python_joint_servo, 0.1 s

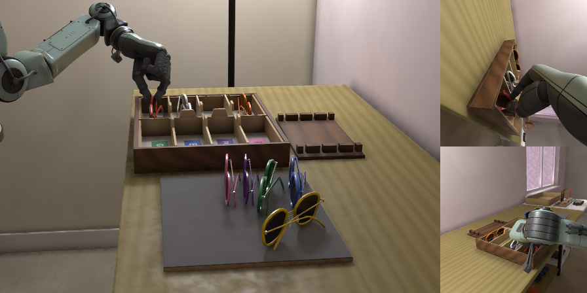R joints -46 9 102 -66 -106 20, 494 138 74, -5 -72 -69, 97 -18 13, 0, tips 19 44 148, 22 69 150, 8 54 76, -14 51 67. Torso joints 601. Base. Camera 426 -1301 467, 15 93 -35, 99 -16 0
arm.servo_j([-0.808, 0.163, 1.784, -1.144, -1.857, 0.345])
arm.gripper.move(0.000)
arm.move_thumb(0.019, 0.044, 0.148)
arm.move_index(0.022, 0.069, 0.150)
arm.move_middle(0.008, 0.054, 0.076)
arm.move_ring(-0.014, 0.051, 0.067)
torso.move(0.601)
base.move(0.000, 0.000, 0.000)

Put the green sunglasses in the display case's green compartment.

arm.gripper.move(0.006)
arm.move_thumb(0.020, 0.038, 0.148)
arm.move_index(0.021, 0.074, 0.150)
arm.move_middle(0.008, 0.052, 0.082)
arm.move_ring(-0.014, 0.049, 0.076)
